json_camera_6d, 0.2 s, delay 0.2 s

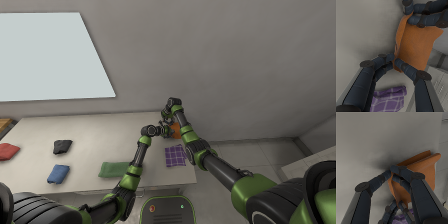R 14 91 948, 18 65 74, 98 -7 -18, 0, tips 0 -9 145, 12 5 147, -12 6 147. L 11 173 876, 28 40 88, 90 -43 -9, 0, tips 0 14 145, 12 -2 146, -12 -1 147. Base. Head -3 49. Camera 1600, 0 -66 -75
{"right": {"position": [0.014, 0.091, 0.948], "rotation": [0.069, -0.760, 0.646, 0.981, -0.067, -0.183], "gripper": 0.000, "thumb": [0.000, -0.009, 0.145], "index": [0.012, 0.005, 0.147], "middle": [-0.012, 0.006, 0.147]}, "left": {"position": [0.011, 0.173, 0.876], "rotation": [-0.343, -0.810, 0.475, 0.897, -0.433, -0.089], "gripper": 0.000, "thumb": [0.000, 0.014, 0.145], "index": [0.012, -0.002, 0.146], "middle": [-0.012, -0.001, 0.147]}, "base": [0.000, 0.000, 0.000], "head": [-0.049, 0.849]}

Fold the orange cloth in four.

{"right": {"position": [-0.021, 0.092, 0.948], "rotation": [0.068, -0.766, 0.639, 0.969, -0.103, -0.227], "gripper": 0.000, "thumb": [0.000, 0.003, 0.140], "index": [0.012, -0.006, 0.142], "middle": [-0.012, -0.004, 0.142]}, "left": {"position": [-0.025, 0.174, 0.877], "rotation": [-0.346, -0.806, 0.481, 0.890, -0.444, -0.102], "gripper": 0.000, "thumb": [0.000, 0.000, 0.140], "index": [0.012, 0.006, 0.142], "middle": [-0.012, 0.010, 0.142]}, "base": [0.000, 0.000, 0.000], "head": [-0.051, 0.851]}
